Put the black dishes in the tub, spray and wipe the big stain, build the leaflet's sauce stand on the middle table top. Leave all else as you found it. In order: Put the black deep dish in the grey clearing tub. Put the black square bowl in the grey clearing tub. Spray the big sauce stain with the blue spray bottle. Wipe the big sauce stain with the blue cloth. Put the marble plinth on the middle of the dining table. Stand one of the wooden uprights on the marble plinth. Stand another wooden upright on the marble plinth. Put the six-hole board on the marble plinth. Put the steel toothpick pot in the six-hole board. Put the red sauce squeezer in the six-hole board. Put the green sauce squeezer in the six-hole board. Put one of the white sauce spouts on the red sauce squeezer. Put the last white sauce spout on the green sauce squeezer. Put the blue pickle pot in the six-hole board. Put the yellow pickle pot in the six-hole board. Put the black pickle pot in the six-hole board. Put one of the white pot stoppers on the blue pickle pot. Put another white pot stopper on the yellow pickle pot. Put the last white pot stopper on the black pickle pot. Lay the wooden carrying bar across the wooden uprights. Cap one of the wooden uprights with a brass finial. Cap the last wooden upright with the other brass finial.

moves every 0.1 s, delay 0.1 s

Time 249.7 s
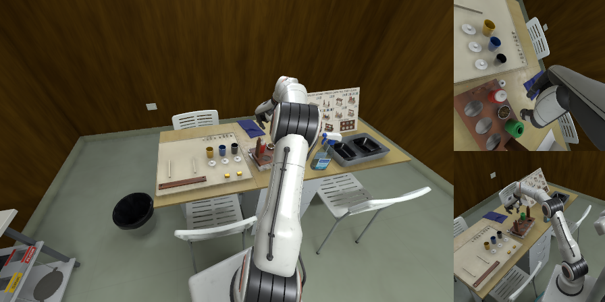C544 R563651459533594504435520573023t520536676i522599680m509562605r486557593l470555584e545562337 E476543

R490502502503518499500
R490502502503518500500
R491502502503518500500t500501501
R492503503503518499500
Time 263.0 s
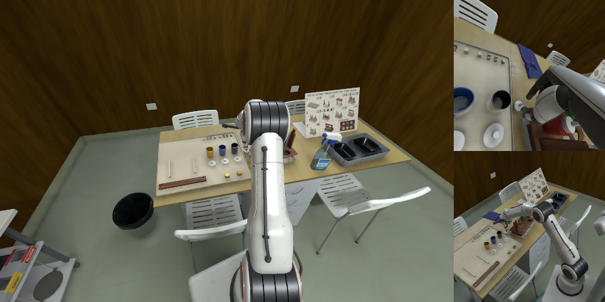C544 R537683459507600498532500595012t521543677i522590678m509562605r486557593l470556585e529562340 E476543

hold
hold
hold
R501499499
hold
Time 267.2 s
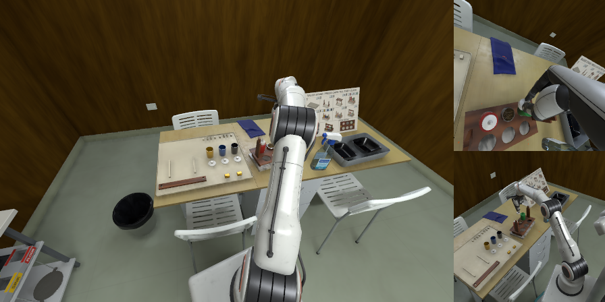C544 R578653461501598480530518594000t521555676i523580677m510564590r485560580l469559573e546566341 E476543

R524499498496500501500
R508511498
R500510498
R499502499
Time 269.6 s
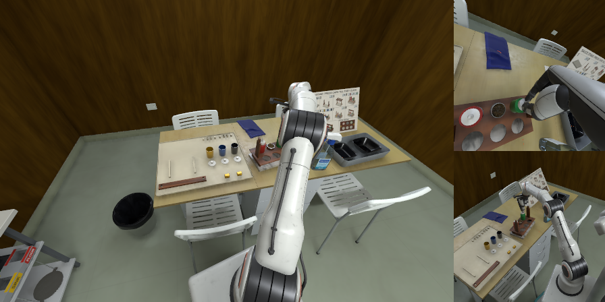C544 R587658459497598482528518594000t522554676i523580677m510564589r486561579l469559573e553570342 E476543

R498501493511500497500
R498501494512501496500
R498501495511501496500
R498501496509500497500
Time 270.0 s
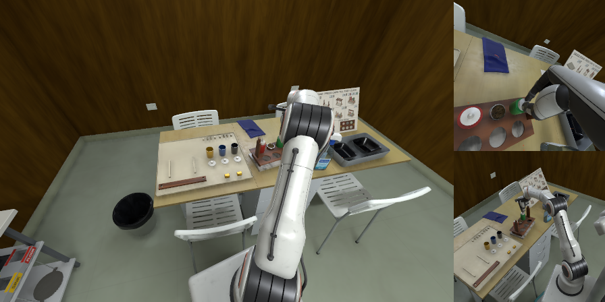C544 R587659458501600496529503596000t523555676i523580677m510564589r486561579l469559572e550561335 E476543

R499500497505500499500
hold
hold
R500505499
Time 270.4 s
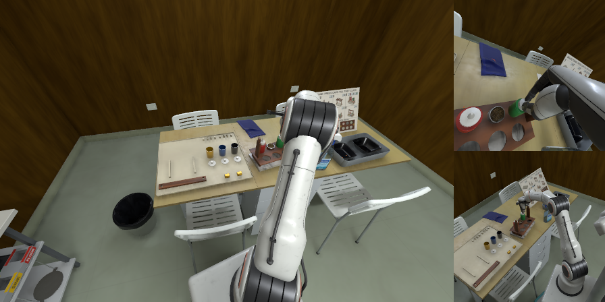C544 R587659458503600505530494595000t523555676i523580677m510564589r486561579l469559572e549557331 E476543

R500509499
R499514499
R499518499
Rt500515495i502486495
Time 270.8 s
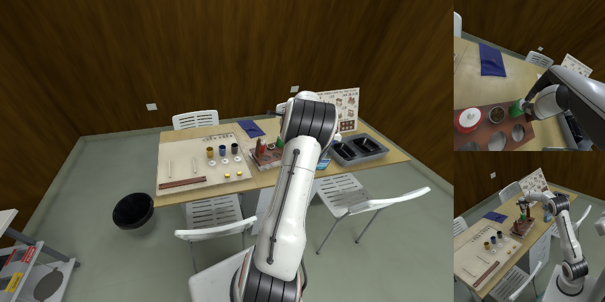C543 R587660459503600506530493595000t523555676i523580677m510564589r486561579l469559572e550558332 E476543

hold
R500511500
R500504500
R500496499t501509497i502492497r500500501
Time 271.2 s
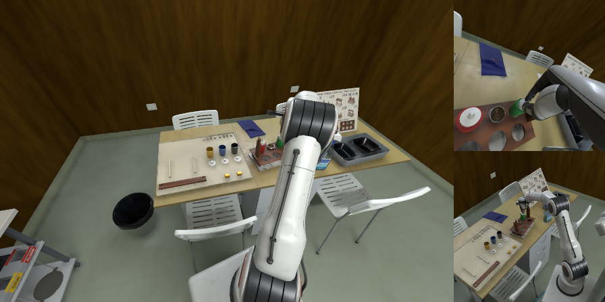C544 R587660459503600505530494595000t522555676i523580677m510564589r486561579l469559572e550558332 E476543

R500489499t500506498i501495498m500499502r500499502l501499502
R500489499t500507498i501494498m499499504r500498503l501499503
R499493499
R499498499t501509497i501491497r500499502
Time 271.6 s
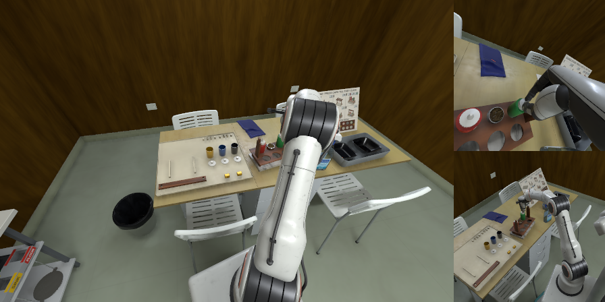C544 R587657458503600505530495595000t522555676i523581677m509563592r486560582l469558575e549557331 E476543

Ri501490497m500500501r500500501
Rt501510497i502489497
Rt501511496i502488496m500500499r500501499l501500499
R500500499t501509497i502491497l500500499
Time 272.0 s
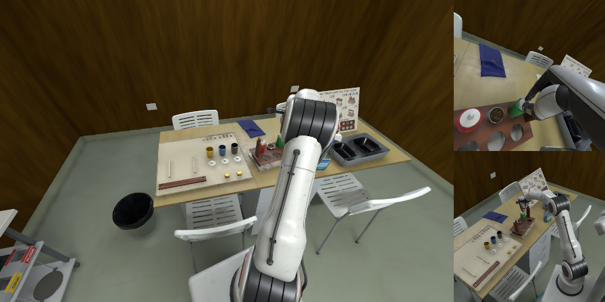C544 R587657458503600505530495595000t522555676i523580678m509563593r486559583l469558575e549557331 E476543

R500505499t500503499i500497499m500500499
R500509499t500499500i499501500m500500501r500499501l500500501
R499506498t500499500i499502500
Rt500498500i499503500
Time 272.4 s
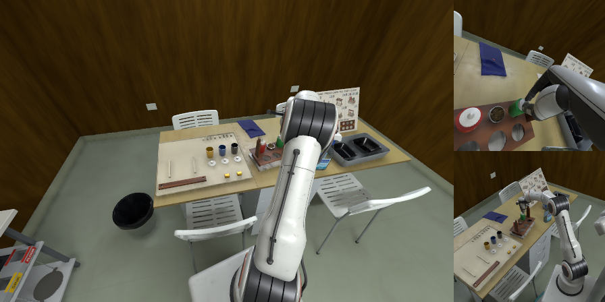C544 R587660458503600505530495595000t521554676i523581678m509563593r486560583l469558575e549557331 E476543

Rt500498500
R500497499t500492500i499507500m500499502r500500501l500500501
R500486499t500487500i499512500m500498505r500498504l501498504
R497474500t500483500i499517500m500498506r500497505l501498504
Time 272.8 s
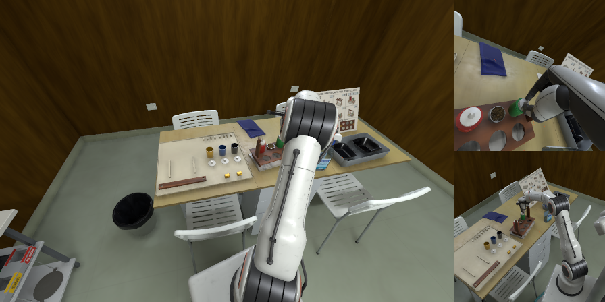C544 R587659458503600505530495595004t521549676i522586678m509562595r486559584l469558576e549557331 E476543

R482471501500503500500t500482500i499519500m500498505r500497505l501498504
R466478501499506500500t500481500i500518500m500499504r500499504l501499504
R454489501499507500500i500511500m500500503r500500503
R449497500499508500500m500502504r500500503l501500503
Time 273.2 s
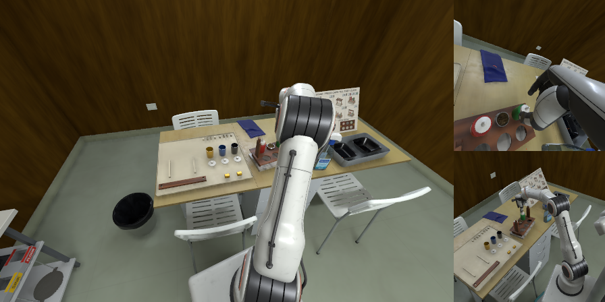C544 R577649459503600505535495593037t521526676i521609678m509560602r486556590l470555582e545554328 E476543

R447503498499509500500r500501502
R448507497499509500500r500501502
R448510496499508501500l500500501
R449512494500508501500
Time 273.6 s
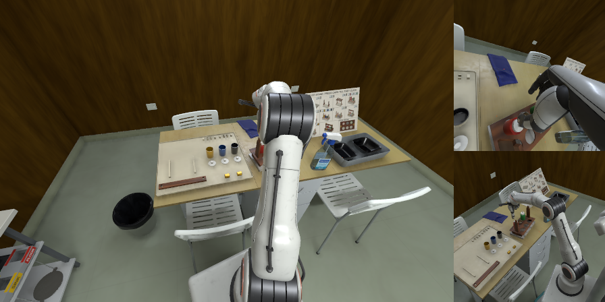C544 R554651458503600503547496588044t521522676i521611678m509562605r486557593l470555584e535552328 E476543

R450515493500509501500
R451517493499508501500
R452518493499508501500
R452519493499508501500
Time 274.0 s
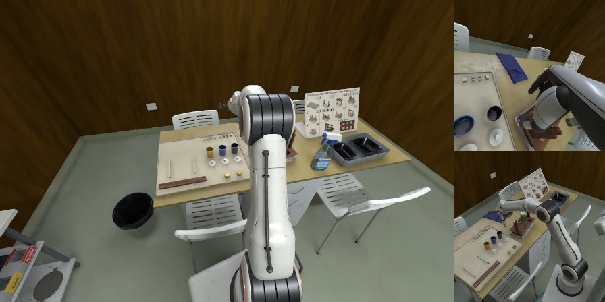C544 R532658455502600503558497581044t521522676i521611678m509562605r486557593l470555585e526553329 E476543

R452520494499508501500
R453521495499508501500
R455520496499507501500
R458518496499507501500
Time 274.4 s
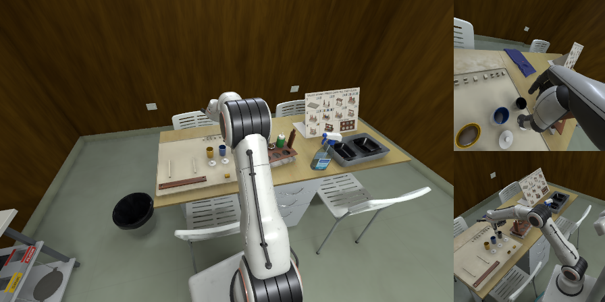C544 R511668453501600502568498573044t521522676i521611678m509562605r486557594l470555585e516558333 E476543

R468513497499506500500
R478509499499504500500
R489504499
R498501499500500501500
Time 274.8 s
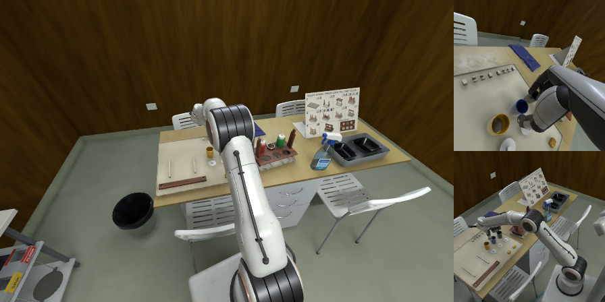C544 R498673452501600500574499567044t521522676i521611678m509562605r486557594l470555585e508564338 E476543

hold
hold
hold
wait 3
R502499500
